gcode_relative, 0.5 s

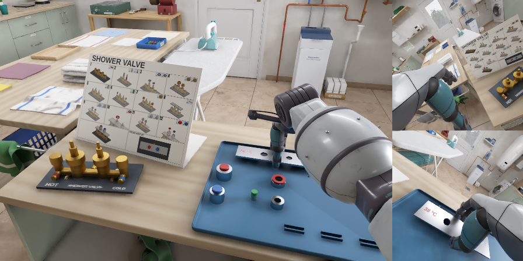R 918 -418 30, 0 0 -100, 100 -6 0, 52, tips 23 23 153, 34 95 154, 9 95 154. L 674 348 314, 0 0 -100, -100 0 0, 119, tips 21 14 152, 30 -130 154, 6 -130 154. Camera 165 -341 547, 84 19 -51, 22 -98 -1

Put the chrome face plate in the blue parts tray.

T1 G91 G1 X0.2 Y-0.2 Z-5.6 A0.0 B0.0 C0.0 S38.2
T1 M100 (thumb) -4.1 -30.7 7.8
T1 M100 (index) 1.5 15.5 2.9
T1 M100 (middle) 0.3 14.3 3.8
T2 G91 G1 X-0.1 Y0.1 Z0.0
